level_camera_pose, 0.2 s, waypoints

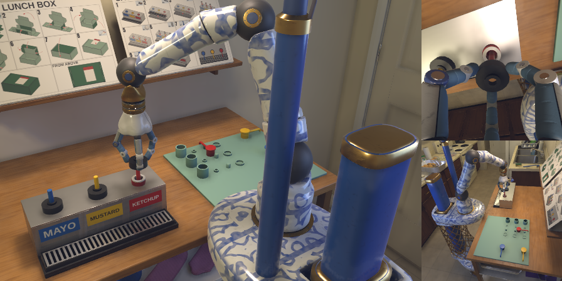R -193 595 987, -1 100 -1, 97 0 -24, 47, tips 0 -30 146, 28 16 146, -28 16 146. Base. Camera 790, 1 47 88, 100 -2 0
R452649497499600499597500476047t500500500i500500500m500500500 B500500500

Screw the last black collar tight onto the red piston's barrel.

R451653499499600499597500476032t500508497i490495497m511495497
